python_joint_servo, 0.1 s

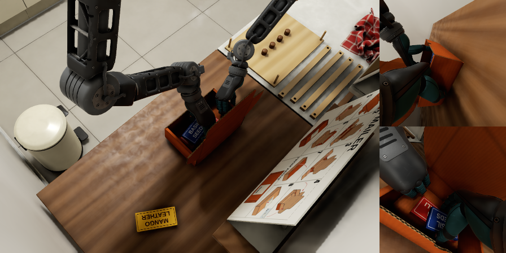R joints 23 31 -110 94 -26 -71 104, 204 -97 36, 2 -13 -99, 98 20 0, 66, tips 15 6 125, 21 87 126, 4 87 126, -13 87 122. L joints -1 31 -80 84 -67 -24 44, 206 34 21, 57 4 -82, -10 99 -2, 3, tips 14 -44 122, 21 -63 124, 4 -62 124, -13 -62 121. Torso joints 642. Base. Camera 580 -443 1079, -34 27 -90, 53 84 5
right.servo_j([0.400, 0.532, -1.924, 1.635, -0.451, -1.230, 1.812])
right.gripper.move(0.066)
right.move_thumb(0.015, 0.006, 0.125)
right.move_index(0.021, 0.087, 0.126)
right.move_middle(0.004, 0.087, 0.126)
right.move_ring(-0.013, 0.087, 0.122)
left.servo_j([-0.018, 0.542, -1.393, 1.467, -1.170, -0.416, 0.759])
left.gripper.move(0.003)
left.move_thumb(0.014, -0.044, 0.122)
left.move_index(0.021, -0.063, 0.124)
left.move_middle(0.004, -0.062, 0.124)
left.move_ring(-0.013, -0.062, 0.121)
torso.move(0.642)
base.move(0.000, 0.000, 0.000)

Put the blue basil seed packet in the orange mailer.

right.servo_j([0.434, 0.608, -1.920, 1.827, -0.426, -1.321, 1.742])
right.move_index(0.021, 0.088, 0.126)
right.move_middle(0.004, 0.088, 0.126)
right.move_ring(-0.013, 0.088, 0.122)
left.servo_j([-0.020, 0.544, -1.394, 1.469, -1.175, -0.419, 0.759])
left.gripper.move(0.000)
left.move_thumb(0.019, -0.077, 0.102)
left.move_index(0.020, -0.044, 0.117)
left.move_middle(0.004, -0.053, 0.120)
left.move_ring(-0.012, -0.056, 0.119)
torso.move(0.641)
